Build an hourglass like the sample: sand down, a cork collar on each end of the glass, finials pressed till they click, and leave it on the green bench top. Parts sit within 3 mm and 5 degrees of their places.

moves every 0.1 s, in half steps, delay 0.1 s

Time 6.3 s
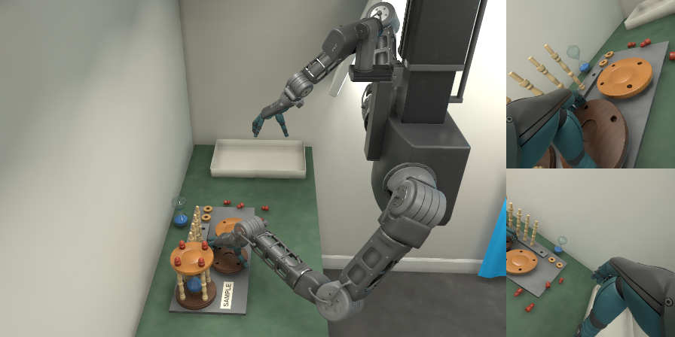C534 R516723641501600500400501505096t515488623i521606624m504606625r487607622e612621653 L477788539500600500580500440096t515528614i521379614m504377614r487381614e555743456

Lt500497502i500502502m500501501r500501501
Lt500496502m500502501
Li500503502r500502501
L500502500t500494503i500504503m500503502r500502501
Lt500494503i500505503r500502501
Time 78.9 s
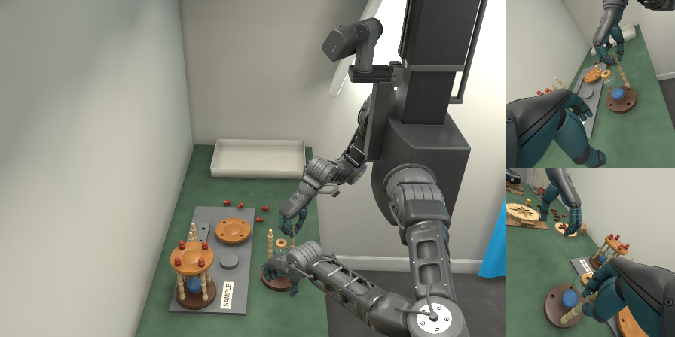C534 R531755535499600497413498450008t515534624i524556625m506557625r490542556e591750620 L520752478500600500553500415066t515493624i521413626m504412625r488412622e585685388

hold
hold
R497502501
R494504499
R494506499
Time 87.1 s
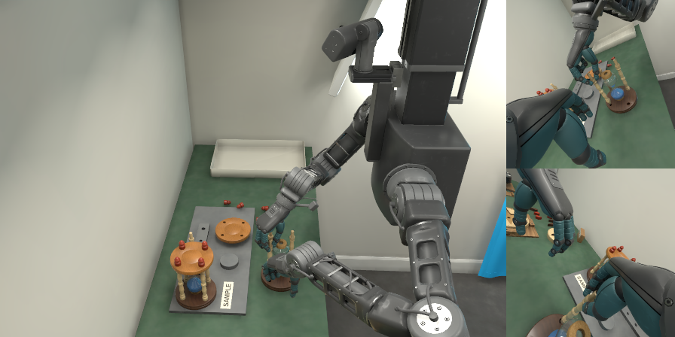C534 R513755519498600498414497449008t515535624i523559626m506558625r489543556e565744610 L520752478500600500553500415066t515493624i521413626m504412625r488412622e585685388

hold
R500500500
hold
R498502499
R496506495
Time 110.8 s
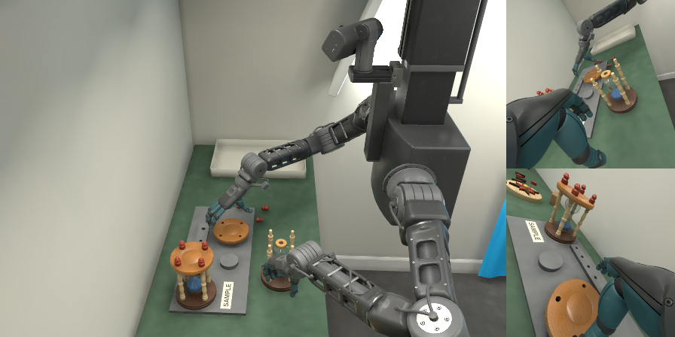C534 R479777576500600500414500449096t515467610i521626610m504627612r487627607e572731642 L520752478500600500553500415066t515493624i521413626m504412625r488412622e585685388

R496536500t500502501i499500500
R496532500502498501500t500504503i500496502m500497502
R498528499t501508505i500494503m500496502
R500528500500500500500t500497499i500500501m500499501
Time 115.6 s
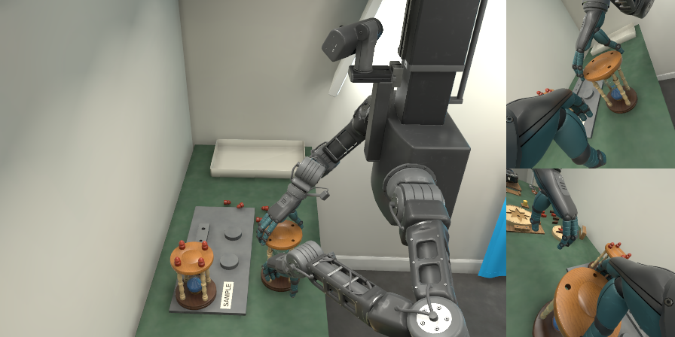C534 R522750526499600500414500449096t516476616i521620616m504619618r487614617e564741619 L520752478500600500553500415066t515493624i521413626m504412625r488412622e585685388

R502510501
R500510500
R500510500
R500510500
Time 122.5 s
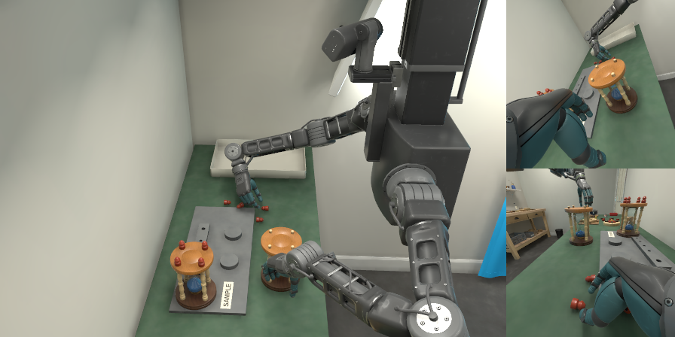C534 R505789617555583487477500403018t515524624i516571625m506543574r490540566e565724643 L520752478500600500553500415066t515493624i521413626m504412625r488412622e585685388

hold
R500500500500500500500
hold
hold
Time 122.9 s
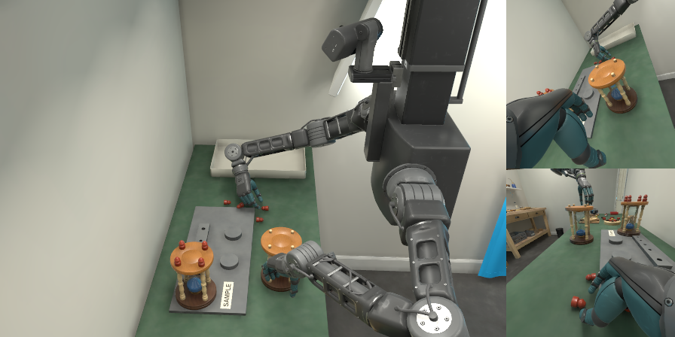C534 R505789618555583488478500403018t515524624i516571625m506543574r490540566e564725643 L520752478500600500553500415066t515493624i521413626m504412625r488412622e585685388

hold
R504504497500498500500
R506506497500496500500
R507506495500496500500
R507506495500496500500
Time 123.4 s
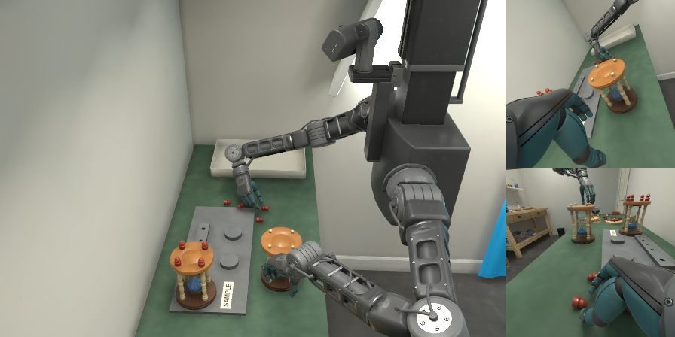C534 R506790617555583489480500402018t515524624i516571625m506543574r490540566e565725643 L520752478500600500553500415066t515493624i521413626m504412625r488412622e585685388

R509506496500496500500
R509506496500496500500
R509506496500496500500
R507508495500496500500
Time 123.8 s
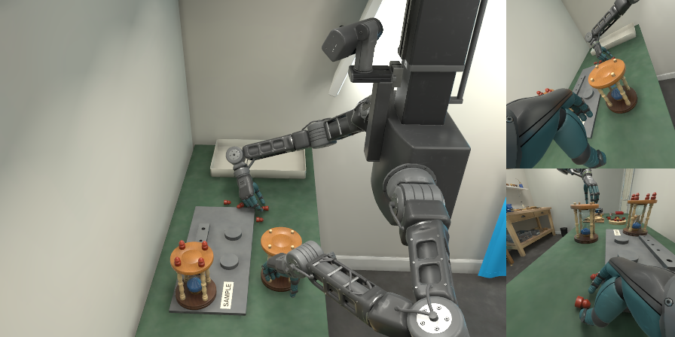C534 R508791616555583490483500401018t515524624i516571625m506543574r490540566e566726643 L520752478500600500553500415066t515493624i521413626m504412625r488412622e585685388

R509508496500496500500
R508508498
R505508498500498500500
R503510499
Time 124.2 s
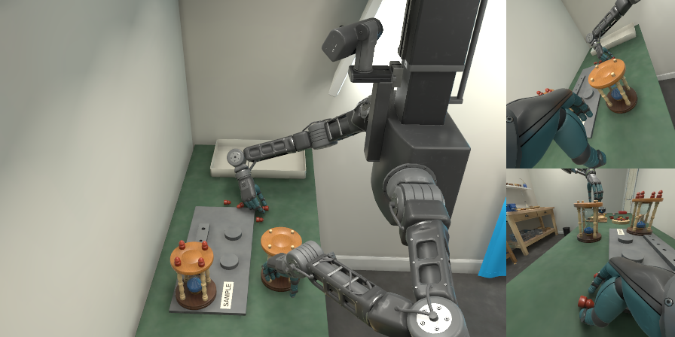C534 R509793616555583492485500401018t515524624i516571625m506543574r490540566e566726642 L520752478500600500553500415066t515493624i521413626m504412625r488412622e585685388

R501510498
R500500500
Ri499500500
Rt499499500
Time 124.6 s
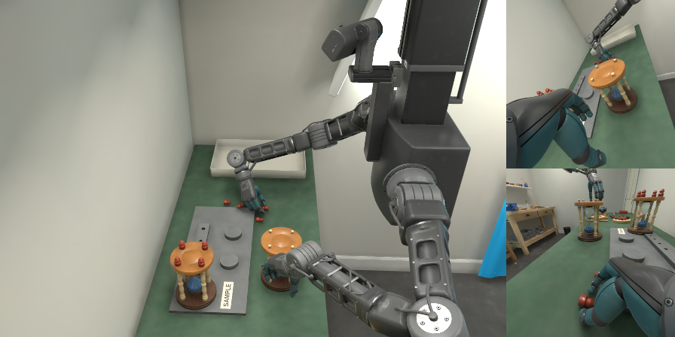C534 R509794616555583492485500401018t516524624i516571625m506543574r490540566e566726642 L520752478500600500553500415066t515493624i521413626m504412625r488412622e585685388

hold
Rt499499500
hold
Rt499501500i500498500
Rt499504500i500496500
R500498500
Rt500504500i500495500
Rt500504500i500496500
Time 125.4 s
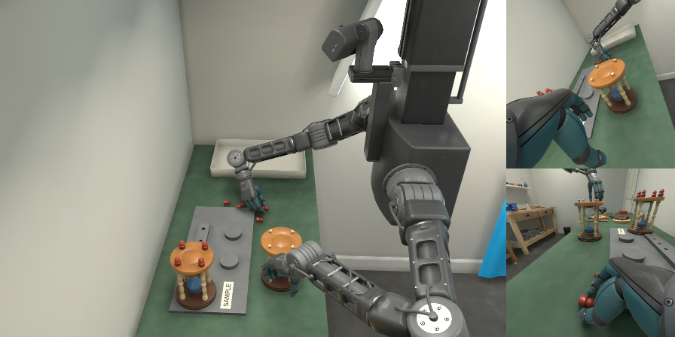C534 R509794616555583492485500401015t515526624i515568625m506543574r490540566e566726642 L520752478500600500553500415066t515493624i521413626m504412625r488412622e585685388

Rt500504500i500495500
Rt500504500i500495500
Rt500504500i500495500
Rt500501500i500499500
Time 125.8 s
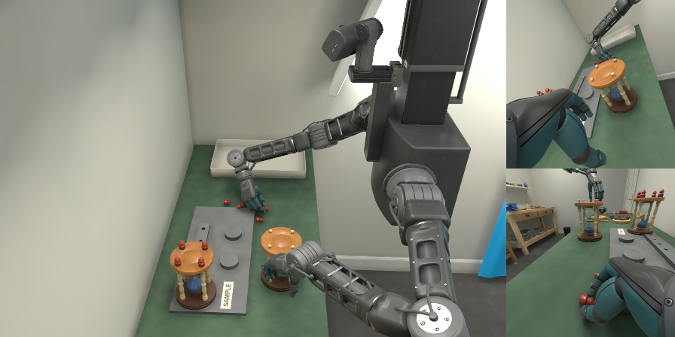C534 R509793615555583492485500401007t515530624i515562626m506543574r490540566e566726642 L520752478500600500553500415066t515493624i521413626m504412625r488412622e585685388

Rt500508498i501491497r500500499
Rt502521492i504479491m500500497r500500497
Rt504532486i506469485
Rt504531486i506470485m500500497r500500497
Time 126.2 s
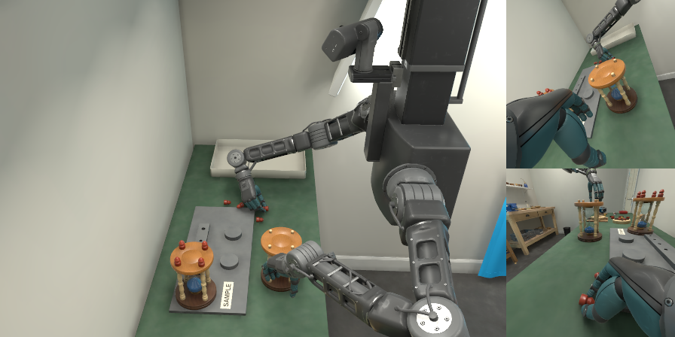C534 R509793615555583492485500401005t515532624i516560625m506544572r490540564e566726642 L520752478500600500553500415066t515493624i521413626m504412625r488412622e585685388

Rt504531486i505469485m500500497r500500497
Rm500500497
Rm500500497r500500497
R501486498
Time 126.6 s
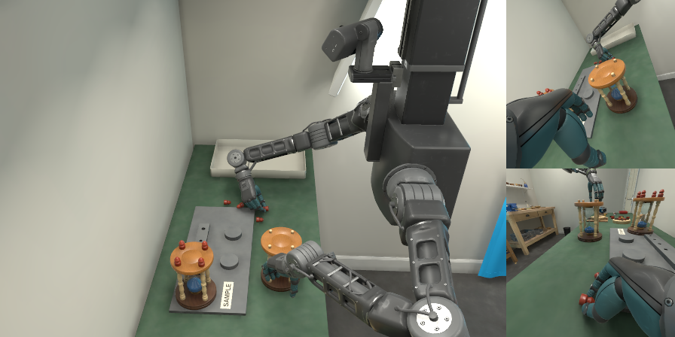C534 R509793615555583492485500401004t515533624i516560625m506544569r490540561e566726642 L520752478500600500553500415066t515493624i521413626m504412625r488412622e585685388

R501464494i506469484m500500497r500501497
R503452483504502509500
R504454463509504521500
R509458448510506531500m500500497r500501498
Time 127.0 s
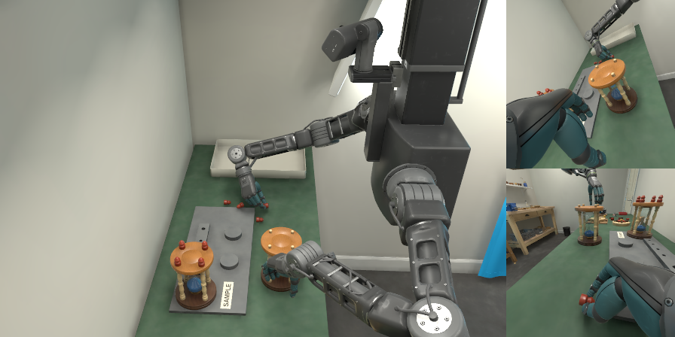C534 R509786613551586493484502401004t515533624i516560625m506544566r490541558e572725648 L520752478500600500553500415066t515493624i521413626m504412625r488412622e585685388

R509460439513508535500
R509458430514510540500
R511456423515510543500m500501499r499501499
R513454416516508545500
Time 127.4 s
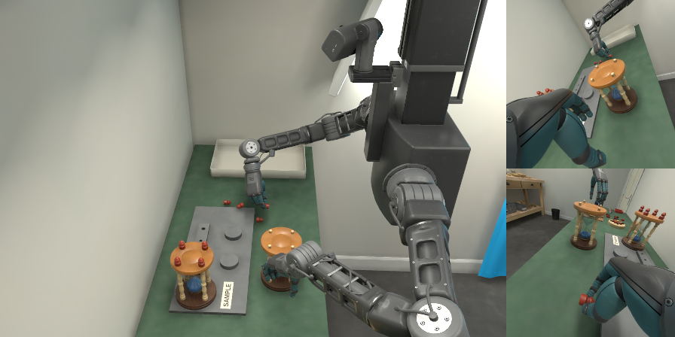C534 R510777599525597501477507403004t515533624i516560625m506544563r490542556e584722655 L520752478500600500553500415066t515493624i521413626m504412625r488412622e585685388

R512452408517508548500
R513452407517510551500
R514452405517510551500
R511452406517510551500
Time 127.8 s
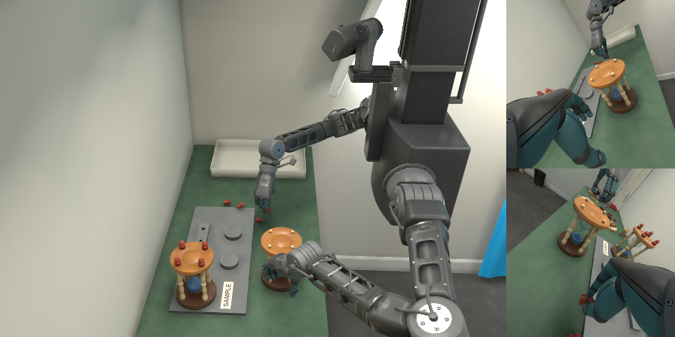C534 R512767580489598515467511406004t515533624i516560625m506545563r489543555e588723655 L520752478500600500553500415066t515493624i521413626m504412625r488412622e585685388

R511454407519510552500
R511454407518510554500
R510454409518510554500
R507456410519512552500
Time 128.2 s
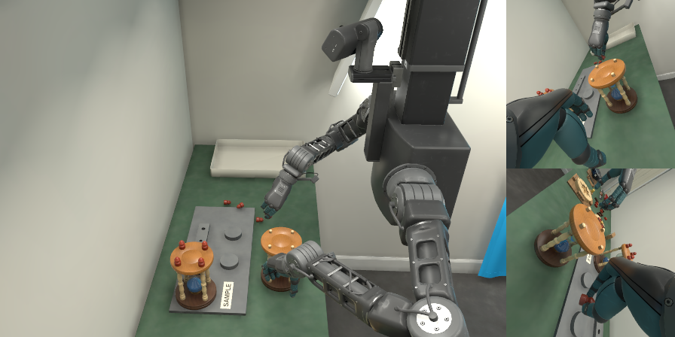C534 R513758562459587528458509410004t515533624i516560625m506545563r489543555e586733646 L520752478500600500553500415066t515493624i521413626m504412625r488412622e585685388

R507456410519512552500
R507462417518510549500
R506468428517510544500
R504484447512506532500
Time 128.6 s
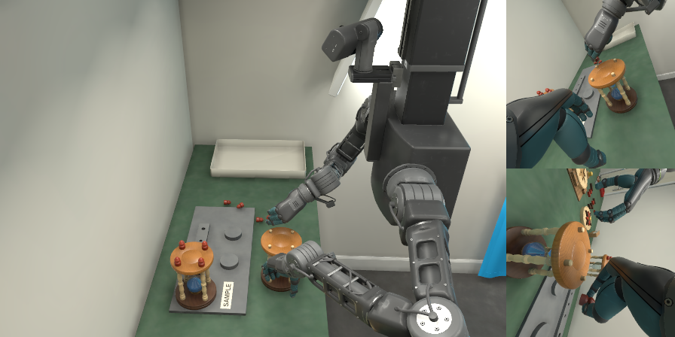C534 R514748543433561543449504414004t515533624i516560625m506545563r489543555e582746624 L520752478500600500553500415066t515493624i521413626m504412625r488412622e585685388

R501506469508504518500
R500514488504502509500
hold
hold
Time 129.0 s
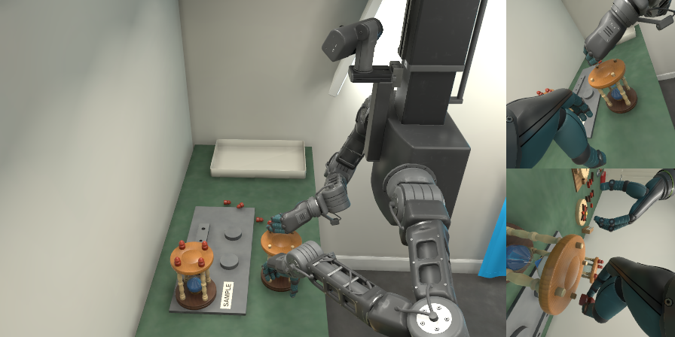C534 R514747535426547549445500417004t515533624i516560625m506545563r489543555e581749616 L520752478500600500553500415066t515493624i521413626m504412625r488412622e585685388

hold
R498502499
R499504497
R499508497498500499500
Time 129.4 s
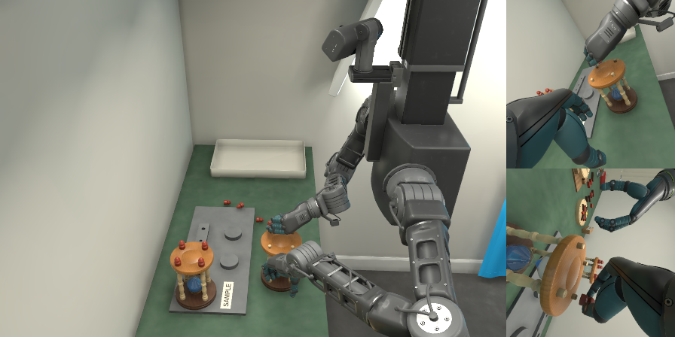C534 R514747535426547549445500416004t515533624i516560625m506545563r489543555e581749616 L520752478500600500553500415066t515493624i521413626m504412625r488412622e585685388

R501510498
R500510500
R500510500
R500510500
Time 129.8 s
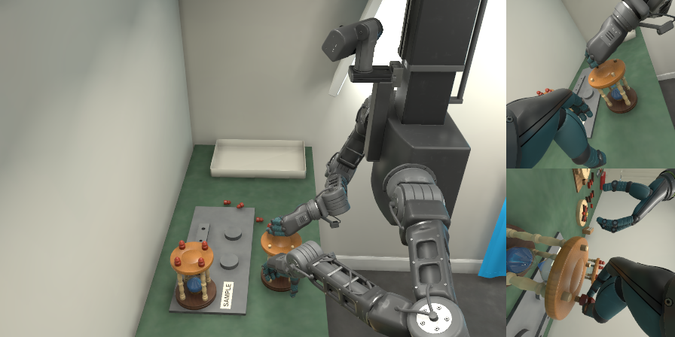C534 R514749535426547548445500416004t513533624i516560625m506545563r489543555e582749616 L520752478500600500553500415066t515493624i521413626m504412625r488412622e585685388

R500500500t507530486
hold
hold
hold
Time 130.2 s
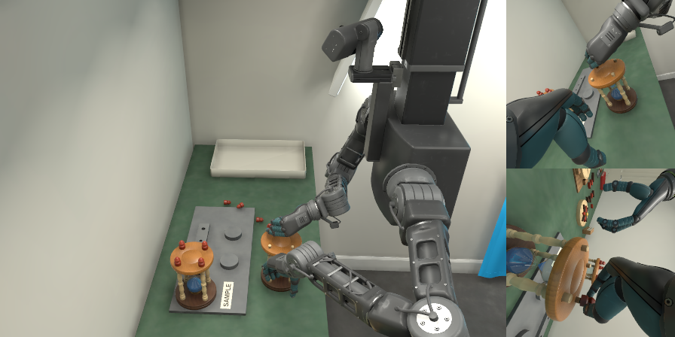C534 R514749535426547548445500416004t513533624i516560625m506545563r489543555e582749616 L520752478500600500553500415066t515493624i521413626m504412625r488412622e585685388

hold
hold
R500492500
R500486500t508531486
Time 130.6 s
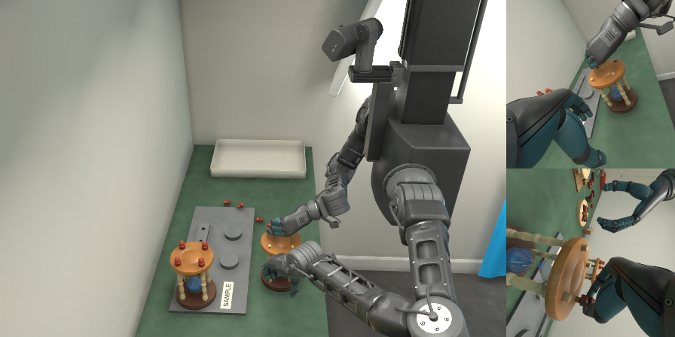C534 R514749535426547548445500416004t514533624i516560625m506545563r489543555e581749616 L520752478500600500553500415066t515493624i521413626m504412625r488412622e585685388

R500490500
hold
hold
R502502501
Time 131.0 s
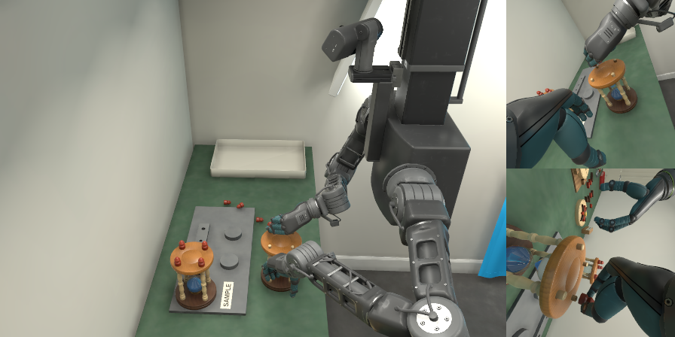C534 R514748535426547548445500416004t518533624i516560625m506545563r489543555e581749615 L520752478500600500553500415066t515493624i521413626m504412625r488412622e585685388

R504504500
R506508501t502531486i506470485
R504510500498500499500
R500510500
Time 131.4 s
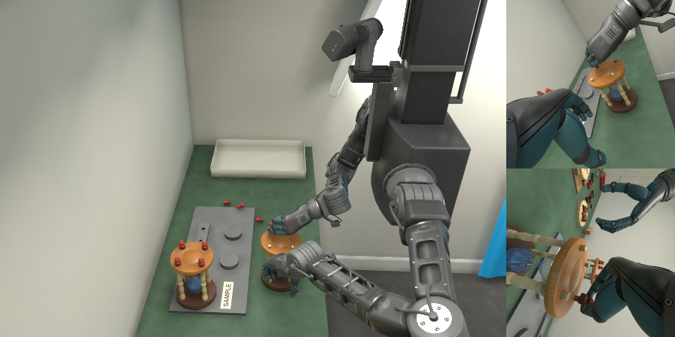C534 R515749535426548548445499416004t517533624i516560625m506545563r489543555e582749616 L520752478500600500553500415066t515493624i521413626m504412625r488412622e585685388

R500512500
R502498501
hold
hold
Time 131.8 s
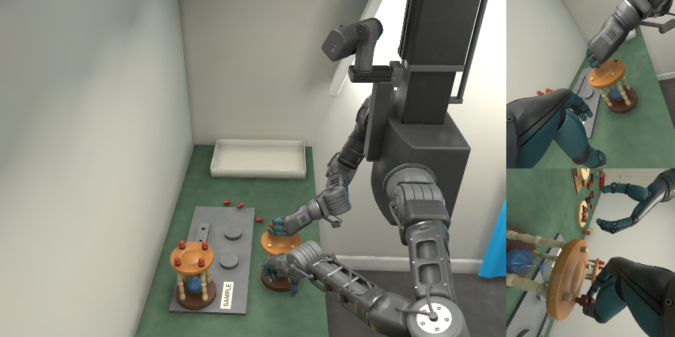C534 R515749535426548548445499416004t514533624i516560625m506545563r489543555e582749616 L520752478500600500553500415066t515493624i521413626m504412625r488412622e585685388

hold
hold
hold
R500494500
R500490500
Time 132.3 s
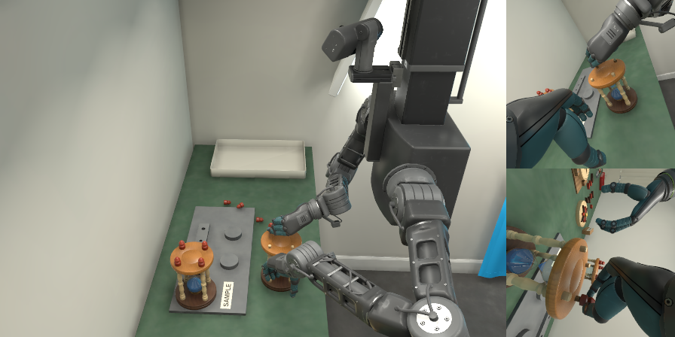C534 R515749535426548548445499416004t514533624i516560625m506545563r489543555e582749616 L520752478500600500553500415066t515493624i521413626m504412625r488412622e585685388

R500492500
R500496500t507530486
hold
hold
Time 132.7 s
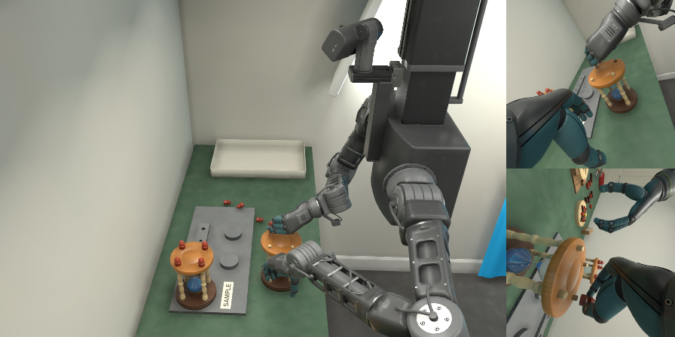C534 R515747535426548548445499416004t515533624i516560625m506545563r489543555e582749616 L520752478500600500553500415066t515493624i521413626m504412625r488412622e585685388

hold
R499504497
R499506497498500499500
R501508498t502530486
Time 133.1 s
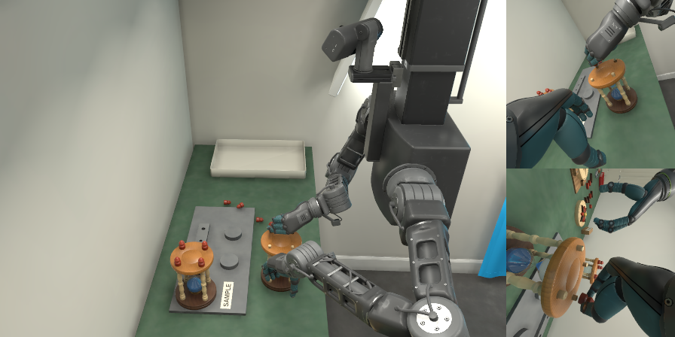C534 R515748535426548548445499416004t518533624i516560625m506545563r489543555e582749615 L520752478500600500553500415066t515493624i521413626m504412625r488412622e585685388

R500512500
R500512500
R500498500
hold
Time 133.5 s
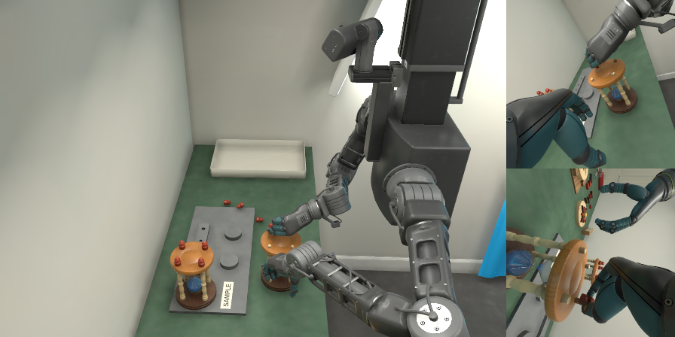C534 R515749534427548547445499416004t515534623i516560625m506545563r489543555e582749615 L520752478500600500553500415066t515493624i521413626m504412625r488412622e585685388

hold
hold
hold
hold
R500496500
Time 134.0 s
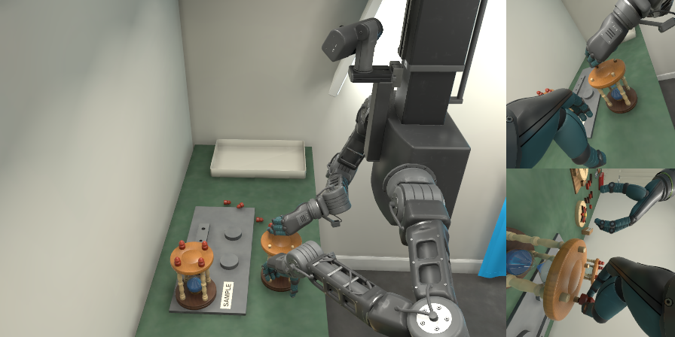C534 R515749534427549548445499416004t516534624i516560625m506545563r489543555e582749615 L520752478500600500553500415066t515493624i521413626m504412625r488412622e585685388

R502490501
Rt503530487i506469484
R500496500
hold
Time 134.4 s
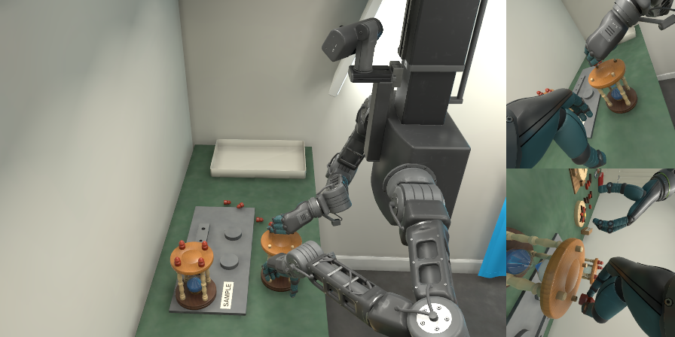C534 R515747535427549548445499416004t516533624i516560625m506545563r489543555e582749615 L520752478500600500553500415066t515493624i521413626m504412625r488412622e585685388

hold
R500502500
R501506503499500502500
R501508503
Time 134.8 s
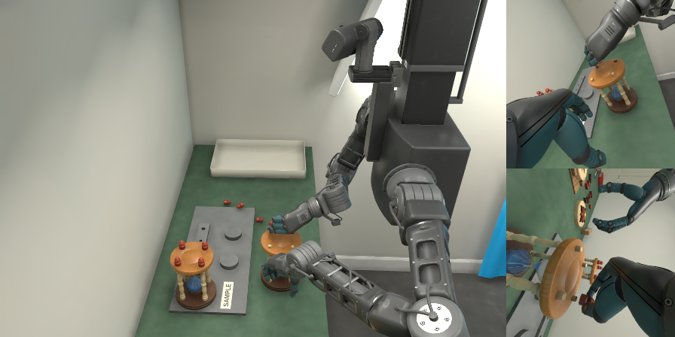C534 R515748535426548547445499416004t516533624i516560625m506545563r489543555e582749616 L520752478500600500553500415066t515493624i521413626m504412625r488412622e585685388

R501510503
R500512500
R500512500
R500512500
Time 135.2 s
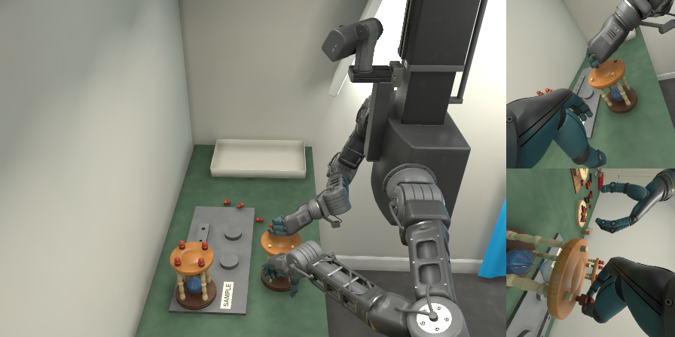C534 R515750535426548547445498416004t515533624i516560625m506545563r489543555e583749616 L520752478500600500553500415066t515493624i521413626m504412625r488412622e585685388

R500512500
R500510500
R500506500
R500498500
